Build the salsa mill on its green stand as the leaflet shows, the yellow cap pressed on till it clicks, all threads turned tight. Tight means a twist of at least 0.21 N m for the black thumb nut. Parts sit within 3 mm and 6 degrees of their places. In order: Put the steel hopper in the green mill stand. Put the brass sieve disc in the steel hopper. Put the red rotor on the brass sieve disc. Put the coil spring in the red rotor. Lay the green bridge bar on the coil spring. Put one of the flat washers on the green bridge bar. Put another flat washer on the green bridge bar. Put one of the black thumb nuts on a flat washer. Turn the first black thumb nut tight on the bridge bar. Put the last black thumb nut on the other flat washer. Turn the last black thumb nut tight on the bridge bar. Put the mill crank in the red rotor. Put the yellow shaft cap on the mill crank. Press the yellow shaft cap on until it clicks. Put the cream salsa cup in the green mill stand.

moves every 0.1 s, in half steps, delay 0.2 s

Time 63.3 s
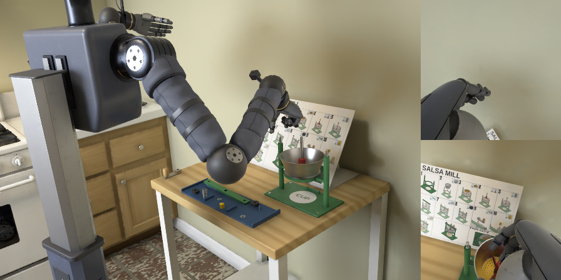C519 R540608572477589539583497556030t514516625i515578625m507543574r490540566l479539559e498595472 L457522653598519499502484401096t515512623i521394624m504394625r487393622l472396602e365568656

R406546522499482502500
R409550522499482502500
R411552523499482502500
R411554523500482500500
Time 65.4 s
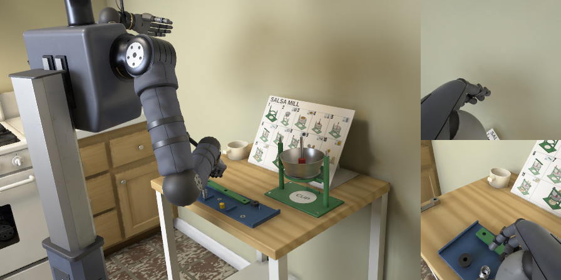C519 R479655588461589523551500586030t514516625i515578625m507543574r490540566l479539559e472608476 L457522653598519499502484401096t515512623i521394624m504394625r487393622l472396602e365568656

R502540501t500504500i500496500
R502530501i500496500
R500520500i500496500
Rt500503500i500496500
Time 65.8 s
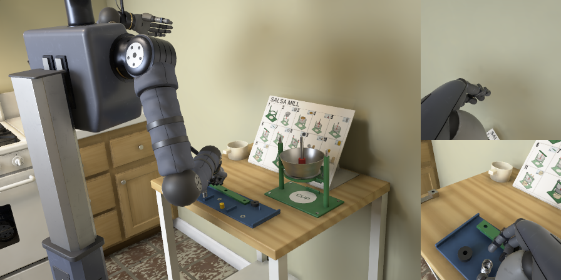C519 R480664588461589523551500586019t515524624i515572625m507543574r490540566l479539559e472609478 L457522653598519499502484401096t515512623i521394624m504394625r487393622l472396602e365568656

R501502498t500503500i500496500
Rt500504500i500496500
Rt500503500i500496500
Rt500504500i500496500
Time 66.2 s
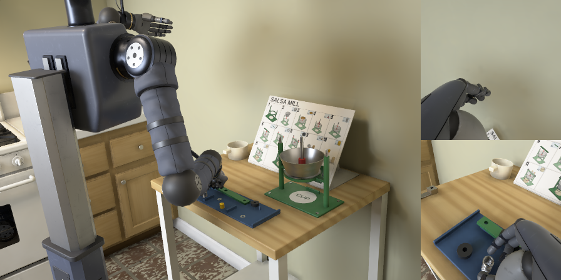C519 R480665588461589523551500586014t515527624i515567625m507543574r490540566l479539559e472609478 L457522653598519499502484401096t515512623i521394624m504394625r487393622l472396602e365568656

Ri500496500
Rt500504500i500496500
Rt500503500i500496500
Rt500504500i500495500
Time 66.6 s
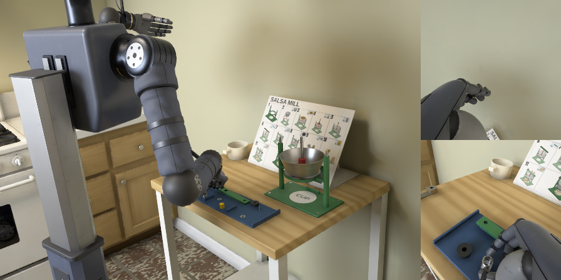C519 R480665588461589523551500586009t515530624i515564625m507543574r490540566l479539559e472609478 L457522653598519499502484401096t515512623i521394624m504394625r487393622l472396602e365568656

Rt500501500i500498500
Rt501505498i501495498m500500499r500500499l500500499
Rt501508497i501492497m500500497r500500497l501500497
hold
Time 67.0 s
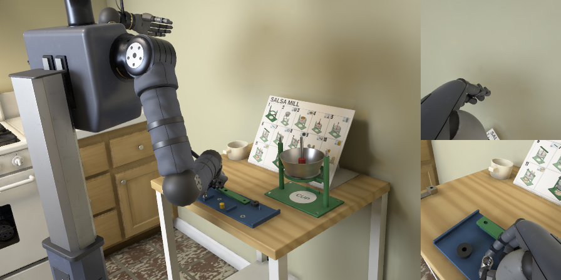C519 R480665588461589523551500586006t515531624i515561626m507543574r490540566l479539559e472609478 L457522653598519499502484401096t515512623i521394624m504394625r487393622l472396602e365568656

R500498500t501509498i501492498m500500497r500500497l501501497
R500480500m500500497r500500497l501501497
R504460500502502501500m500500497
R519444495502508501500t501508498m500500497r500500497l500500498
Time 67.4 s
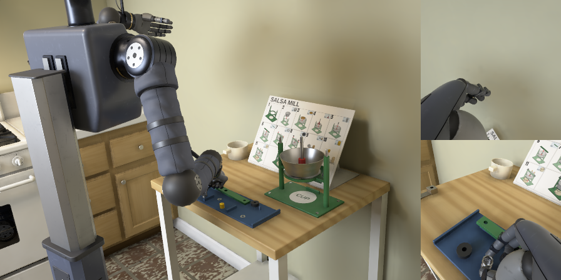C519 R480665588461589523551500586005t515533624i515561625m507544571r490540562l479539556e472609477 L457522653598519499502484401096t515512623i521394624m504394625r487393622l472396602e365568656

R539436491500514500500m500500497r500500497l500500498
R556432490500518500500
R567432487500520500500m500500497r500501498l500501498
R575432485500520500500
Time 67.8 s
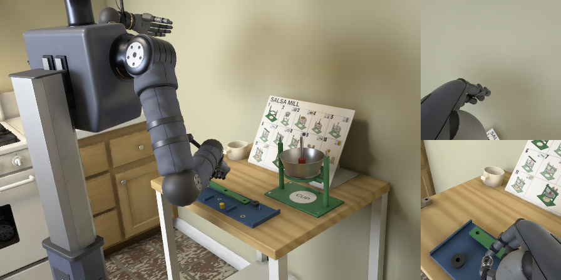C519 R486652587463589527558500582005t515533624i515561625m507544567r491540559l479540553e472607475 L457522653598519499502484401096t515512623i521394624m504394625r487393622l472396602e365568656

R577432486500522500500
R577434486500522500500m500501498r499501499l500501499
R578436484500522500500
R580438484500520500500e529496511
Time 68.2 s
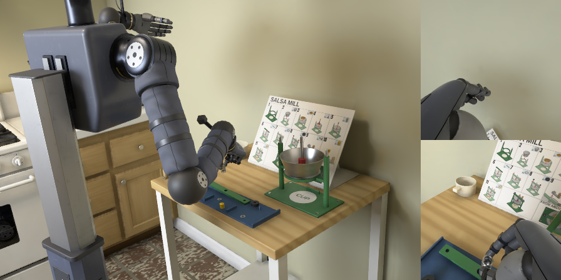C519 R504635583468589533572500570005t515533624i515561625m507544564r490541557l479541552e477606474 L457522653598519499502484401096t515512623i521394624m504394625r487393622l472396602e365568656

R580438484500520500500r500501499e534496514
R582440485498522499500
R582442485498522499500
R582442485500522500500
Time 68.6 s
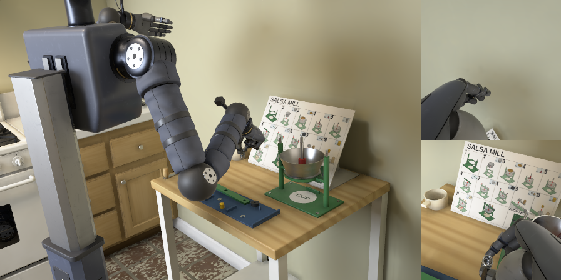C519 R522622580474589538582500557005t515533624i515561625m507545563r490542556l478541551e485605477 L457522653598519499502484401096t515512623i521394624m504394625r487393622l472396602e365568656

R583442483500522500500
R585444484500522500500
R585448484500520500500
R582454485500520500500
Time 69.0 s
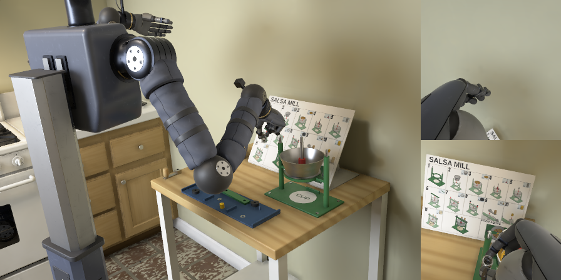C519 R541609577480589541590500543005t515533624i515561625m507545563r490542556l478541551e495602481 L457522653598519499502484401096t515512623i521394624m504394625r487393622l472396602e365568656

R577460486500518500500
R564472488499516497500
R553482490499514497500
R537500493500510500500
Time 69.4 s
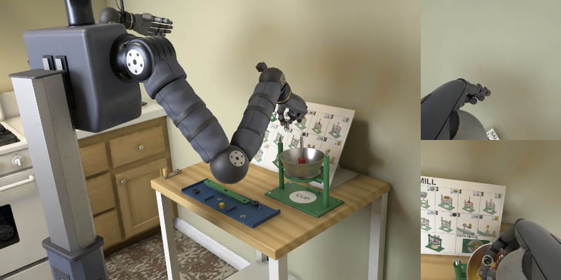C519 R558601574486589544595500530005t515533624i515561625m507545563r490542556l478541551e504598485 L457522653598519499502484401096t515512623i521394624m504394625r487393622l472396602e365568656

R522516495500506500500
R511524497
R503522499
R500514500
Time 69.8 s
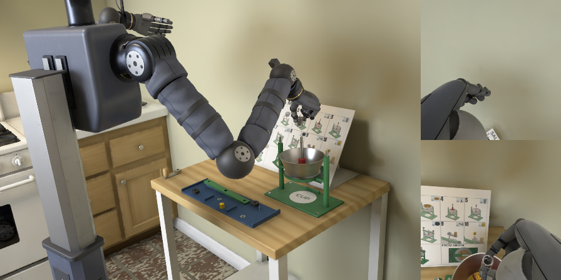C519 R564603572488589544597500525005t515533624i515561625m507545563r490542556l478541551e504598486 L457522653598519499502484401096t515512623i521394624m504394625r487393622l472396602e365568656

hold
hold
R498508499499500497500
R498518499498500496500
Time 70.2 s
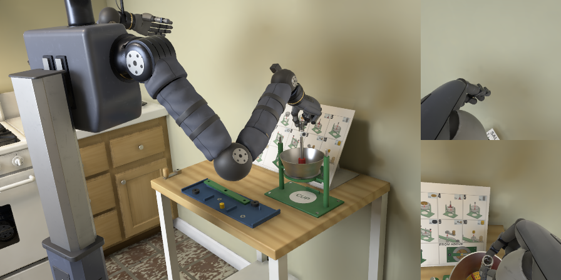C519 R564605572489589544597500525005t515533624i515561625m507545563r490542556l478541551e504598486 L457522653598519499502484401096t515512623i521394624m504394625r487393622l472396602e365568656

R500526500
R500530500
R500538500
R500544500
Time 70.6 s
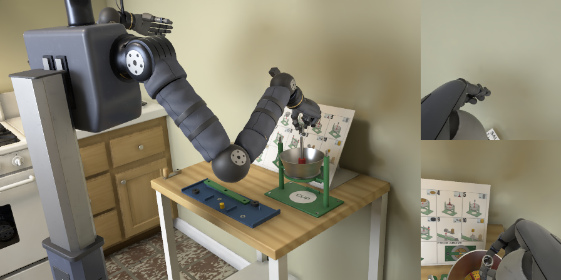C519 R564609572490590543597498525005t515533624i515561625m507545563r490542556l478541551e501600485 L457522653598519499502484401096t515512623i521394624m504394625r487393622l472396602e365568656

R500550500
R498554499
R498552499
R500546500
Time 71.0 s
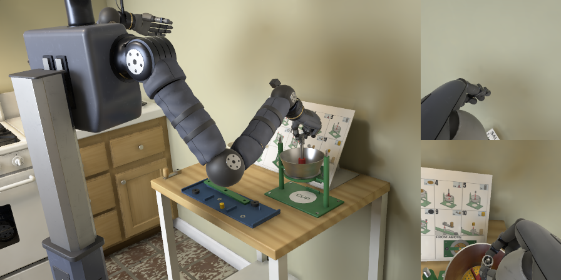C519 R564619572490590543597499525005t515533624i515561625m507545563r490542556l478541551e497603485 L457522653598519499502484401096t515512623i521394624m504394625r487393622l472396602e365568656

R500536500
R500522500
R500510500
hold
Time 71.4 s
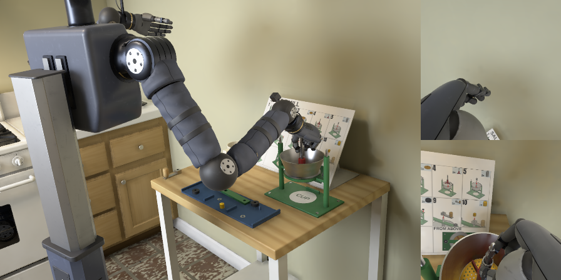C519 R564629572490590543597499526005t515533624i515561625m507545563r490542556l478541551e494604485 L457522653598519499502484401096t515512623i521394624m504394625r487393622l472396602e365568656

hold
Rt501504499i501496499
Rt499500500i500499500
Rt500498500i500502500
Rt500497500i499503500
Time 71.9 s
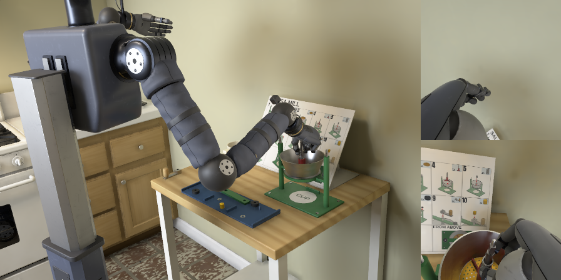C519 R564629572490590543597498525006t515532624i516561626m507545563r490542556l478541551e494604485 L457522653598519499502484401096t515512623i521394624m504394625r487393622l472396602e365568656

Rt500496500i499504500
Rt500495500i499506500m500500502r500499502l500499501
Ri500504500m500500504r500497503l501497503
Rm500499504r500499506l500498505
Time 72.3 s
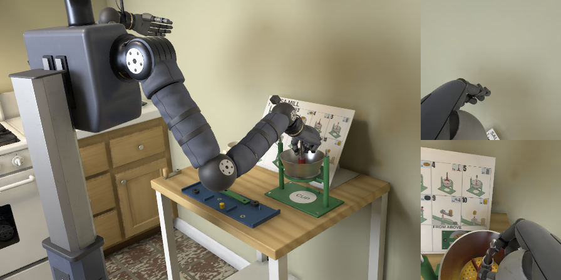C519 R564629572490590543597498525012t515528624i515566626m507545563r490542556l478541551e494604485 L457522653598519499502484401096t515512623i521394624m504394625r487393622l472396602e365568656

Rm499499507r500499504
Rm499500504r500500503l500500502
R500492496m499501504r500500502l500501503
R503476488m500500502r500500502
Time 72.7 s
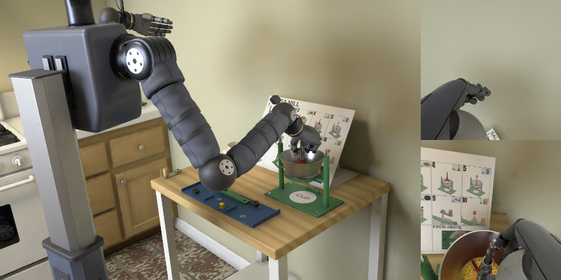C519 R564629572490590543597499525015t515526624i515568626m506544570r490540562l478539556e494604485 L457522653598519499502484401096t515512623i521394624m504394625r487393622l472396602e365568656

R503466483m500500502r500500502
R503464483m500500502r500500502l501500501
R502472485m500500502r500500502
R501482491
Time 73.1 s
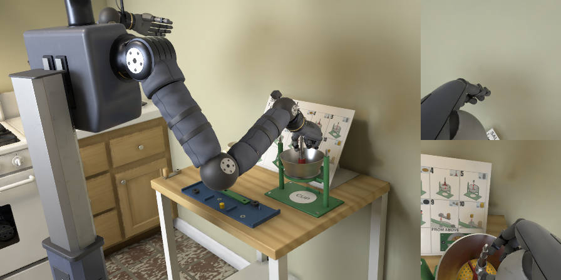C519 R565623569490590543597498525016t515526624i515568626m506544572r490540564l478540558e495602483 L457522653598519499502484401096t515512623i521394624m504394625r487393622l472396602e365568656

R500490496l500499501
Rm500500501
hold
R500500500
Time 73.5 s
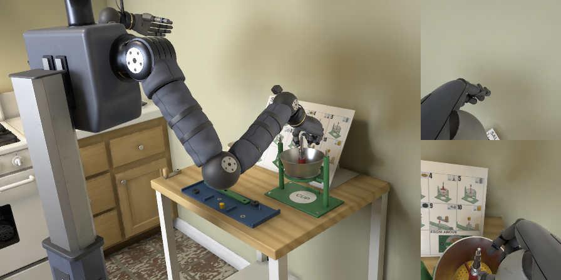C519 R565620568490590543597498525015t515526624i515568626m506544574r490540566l478539559e496602481 L457522653598519499502484401096t515512623i521394624m504394625r487393622l472396602e365568656

hold
Rt501498500i500502500
Rt500491502i499511502
Rt500478502i499522501
Rt500470500i500532498
Rt501473498
Rt500481497i501516497
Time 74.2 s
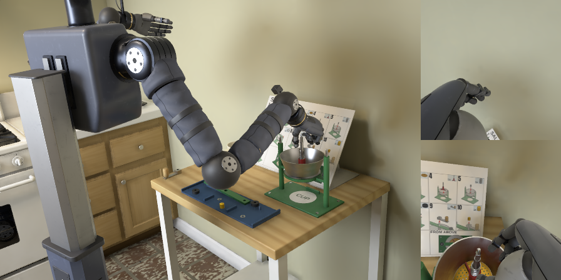C519 R565620568490590543597498525045t515507626i514590627m506544574r490540566l478539559e496602482 L457522653598519499502484401096t515512623i521394624m504394625r487393622l472396602e365568656

hold
Rt500496499
hold
Rm500500501
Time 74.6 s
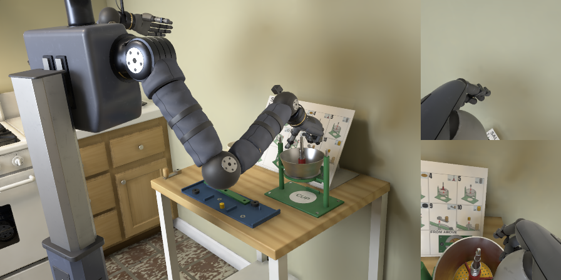C519 R565620568490590543597498525072t515488623i515606624m506544574r490540566l478539559e496602482 L457522653598519499502484401096t515512623i521394624m504394625r487393622l472396602e365568656

Ri503500500m499501511
Ri506500500m499510532
Ri507501500m499539547
Ri506501500m501559538
Rm501546519
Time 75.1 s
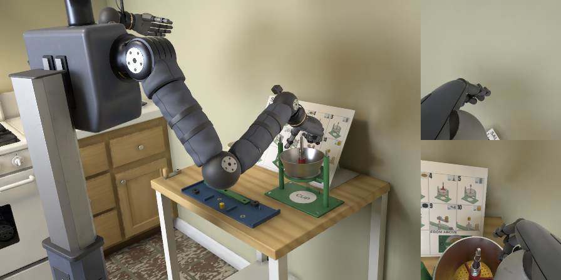C519 R565620568490590543597498525074t515488623i519605624m505547596r490540566l478539559e496602482 L457522653598519499502484401096t515512623i521394624m504394625r487393622l472396602e365568656

Rm501526502
Rm500512499
hold
R497488501498498499500t500508501i500487501m500489500
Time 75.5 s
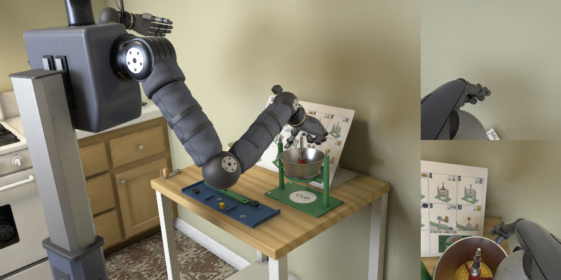C519 R565620568490590543597498525096t515488623i524606624m506602625r490540566l478539559e496602482 L457522653598519499502484401096t515512623i521394624m504394625r487393622l472396602e365568656

R493466503497496498500t500512501i500484501m500487500
R488450504494494499500t500513501i500485501m500487500
R480444509494492499500t500513500i500487500m500488500
R466452514494492499500t500513500i500494500m500489500
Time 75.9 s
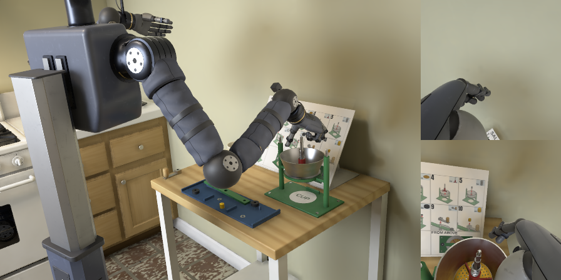C519 R563614568490591541596498528078t515499624i524591625m506593625r490540566l478539559e499600481 L457522653598519499502484401096t515512623i521394624m504394625r487393622l472396602e365568656

R446468519492492498500t500506500i500495500m500495500
R428490526490490496500t500505500i500498500m500497500
R413512531489488495500t500503500i500497500
R406532534489486495500t500507500i500496500m500496500r500501498l501501498e483512504
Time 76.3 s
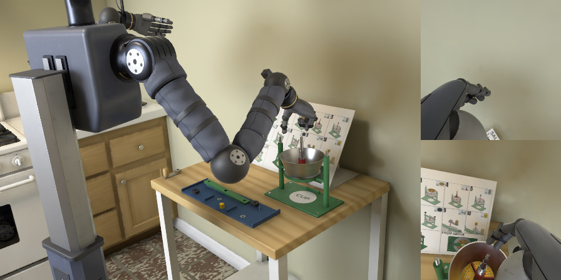C519 R555607571490593536594498533060t515509624i524584625m506584625r490540566l478539559e501598482 L457522653598519499502484401096t515512623i521394624m504394625r487393622l472396602e365568656

R406548534489486495500t500501500i500499500m500499500r500500501l501500500
R410558532488488497500r500500501
R414562529489488495500
R418566530490486494500t500499500
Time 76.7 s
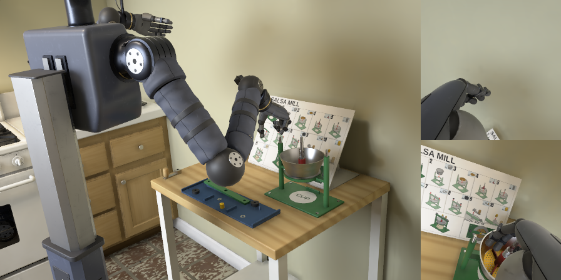C519 R532617579490596525590498543054t515513624i524581625m506581625r490540566l479539559e496603484 L457522653598519499502484401096t515512623i521394624m504394625r487393622l472396602e365568656

R420570531489486495500
R422574527489486495500
R425576527490486494500
R430578525490488494500
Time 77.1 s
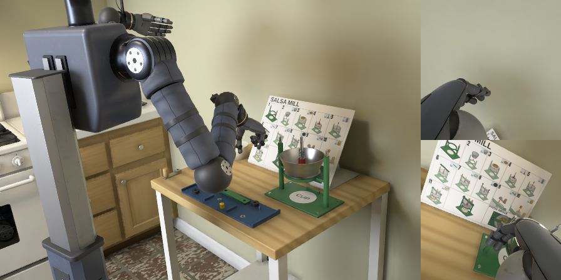C519 R515632585492598516585498553055t515512624i524581625m506582625r490540566l479539559e488608487 L457522653598519499502484401096t515512623i521394624m504394625r487393622l472396602e365568656

R437576522491488495500
R449570518491490495500
R464562513494492494500e483506508
R479548508498494496500e493502503
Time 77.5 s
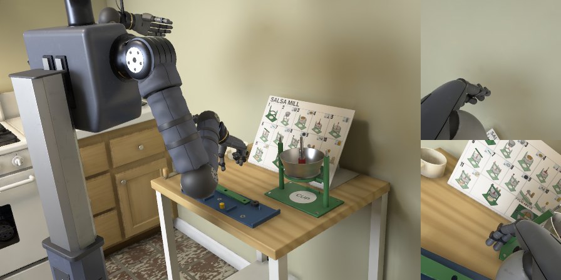C519 R501649590496600508580499560055t515512624i524581625m506582625r490540566l479539559e479612491 L457522653598519499502484401096t515512623i521394624m504394625r487393622l472396602e365568656

R492534502498496499500e494502501
R498522499
hold
hold
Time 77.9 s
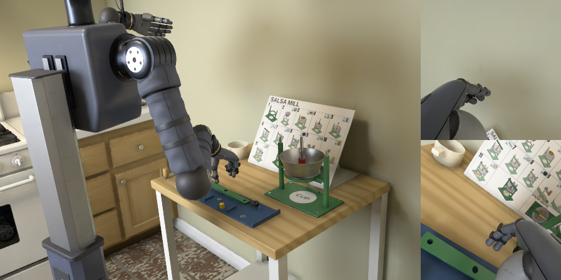C519 R498657591497600506578498563055t515512624i524581625m506582625r490540566l479539559e478613491 L457522653598519499502484401096t515512623i521394624m504394625r487393622l472396602e365568656

hold
R500518500t500505500i500495500m500495500
R500538500
R498544499t500505500i500495500
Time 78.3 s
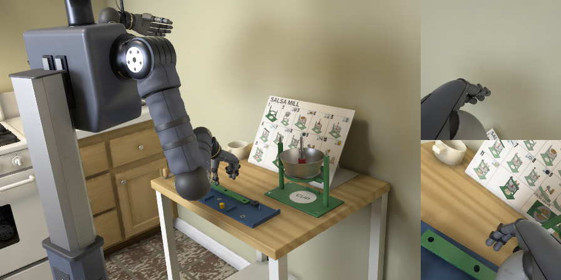C519 R498659591497600506578498562054t515512624i524581625m506581625r490540566l479539559e477613491 L457522653598519499502484401096t515512623i521394624m504394625r487393622l472396602e365568656

R498540499t500504500i500495500m500495500
R500530500t500504500i500495500
R500518500t500504500i500495500m500496500
R500508500t500504500i500495500m500496500
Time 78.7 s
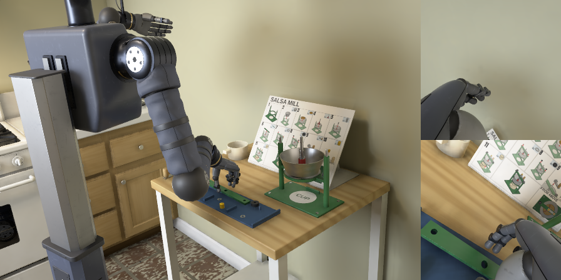C519 R498667591497600506578499562043t515517624i524575625m506575625r490540566l479539559e475613491 L457522653598519499502484401096t515512623i521394624m504394625r487393622l472396602e365568656

Rt500504500i500495500m500496500
Rt499504500i500495500m500496500
Rt499504500i500495500m500496500
Rt500504500i500495500m500496500
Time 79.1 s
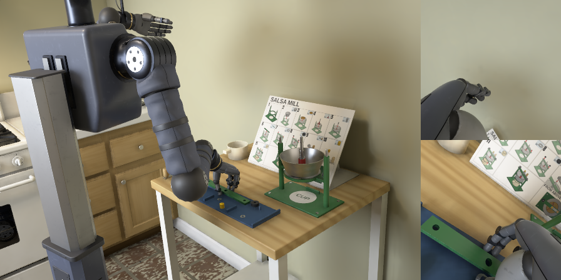C519 R498668591497600506578498562031t515523624i524568625m506570625r490540566l479539559e475613491 L457522653598519499502484401096t515512623i521394624m504394625r487393622l472396602e365568656

Rt500505500i500495500m500496500
Rt500505500i500495500m500496500
Rt500499500i500500499m500496500
Rt500499499i500500499m500496500
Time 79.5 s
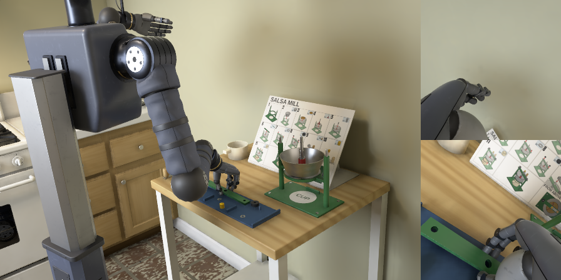C519 R498668591497600506578498562024t515526625i524564626m506565625r490540566l479539559e475613491 L457522653598519499502484401096t515512623i521394624m504394625r487393622l472396602e365568656

R500494500t501509498i499495499m500498499r500500499
R500480500t502518496i499491498m500496498r500500497l500500498
R504460498t502525493i498488497m500493496l500500497
R512440496i498487496m500491496r500500497e523494498
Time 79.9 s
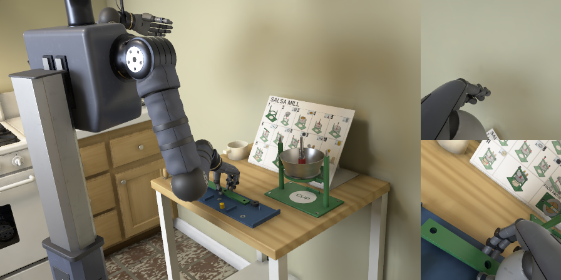C519 R498667591497600506578498562023t515526624i524563625m506564625r490540566l479539559e475613491 L457522653598519499502484401096t515512623i521394624m504394625r487393622l472396602e365568656

R523424493498502499500m500490496r500500497l501500497e533490499
R539416491t503522493r500500497
R552414488497500501500r500500497l501501498
R563418485r500500497l500500498
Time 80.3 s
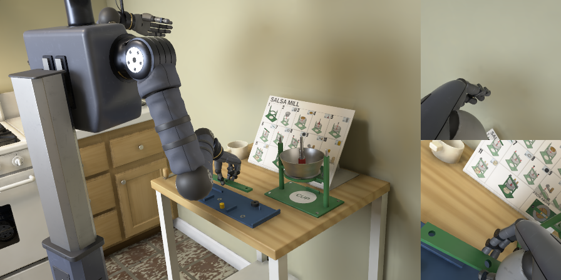C519 R502653590498600505579498562021t514528624i524563626m507564625r490540562l479539556e482611490 L457522653598519499502484401096t515512623i521394624m504394625r487393622l472396602e365568656

R567422483498500499500
R571424480498500499500r500501497l500500498
R573426481498500499500
R574430480497500498500
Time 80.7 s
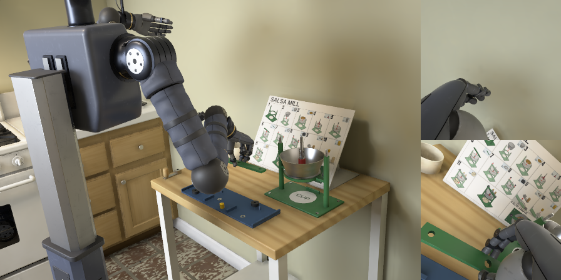C519 R516636586498600504579499562021t514528624i524562626m507564625r491540559l479539553e493606490 L457522653598519499502484401096t515512623i521394624m504394625r487393622l472396602e365568656

R576434479t504522493r499501499l500501499
R579436478498502499500
R581438479
R582440478498500499500r500501499l500501499
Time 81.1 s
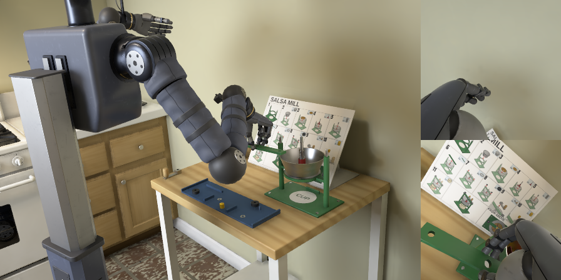C519 R534619581499600502579499562021t515528624i524563626m507564625r490541557l479540552e504599490 L457522653598519499502484401096t515512623i521394624m504394625r487393622l472396602e364568656

R582444478
R576452479498500499500
R570462482498502499500
R559476485
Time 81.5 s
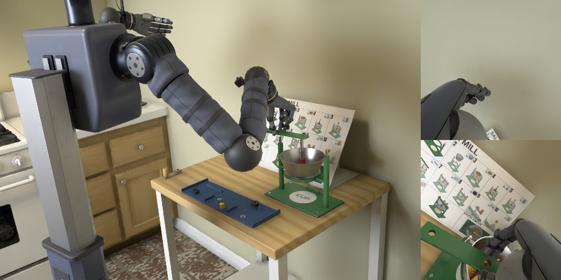C519 R552607576499600501579500562021t515528624i524563626m507564625r490542556l478541551e513592489 L457522653598519499502484401096t515512623i521394624m504394625r487393622l472396602e364568656

R546492486
R530510490498500499500
R518522494
R506524499
